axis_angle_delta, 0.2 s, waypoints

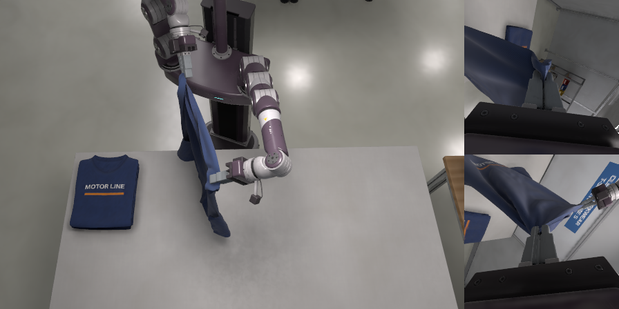R 298 25 648, 69 41 -60, 11 76 65, 4. L 605 253 596, 30 -78 -55, 27 -48 83, 7. Base. Camera 1006 475 1732, -40 -16 -90, -36 93 -1

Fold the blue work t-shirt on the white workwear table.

right position: 0.2 -0.2 0.8; rotation: 0.16 -0.99 0.00 1.0; gripper: 0.3
left position: -0.2 0.0 0.6; rotation: -0.78 0.55 -0.29 1.7; gripper: 0.3
base: 0.0 0.0 0.0
